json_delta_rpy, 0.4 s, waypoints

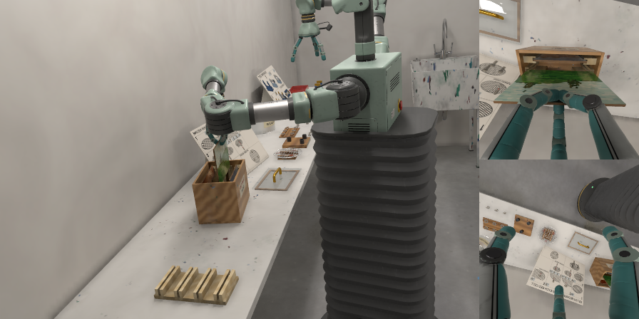R 371 -427 488, 0 0 -100, 0 100 0, 142, tips 0 -82 147, 71 41 147, -71 41 147. L 531 158 284, 5 0 -100, -77 64 -4, 0, tips 0 6 145, 5 -3 145, -10 -6 146. Base. Camera -354 1520 786, 48 -81 -34, -87 -47 -13

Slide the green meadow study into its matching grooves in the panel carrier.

{"right": {"position": {"x": -0.2, "y": -0.1, "z": 0.0}, "rotation": {"roll": -0.1, "pitch": -0.1, "yaw": 0.0}}, "left": {"position": {"x": -0.6, "y": -0.9, "z": -5.8}, "rotation": {"roll": 0.0, "pitch": -0.1, "yaw": 0.0}, "grip": 0.15, "thumb": {"thumb_x": 0.0, "thumb_y": -19.4, "thumb_z": -13.3}, "index": {"index_x": -25.5, "index_y": 13.8, "index_z": -21.5}, "middle": {"middle_x": 27.2, "middle_y": 16.3, "middle_z": -21.3}}}
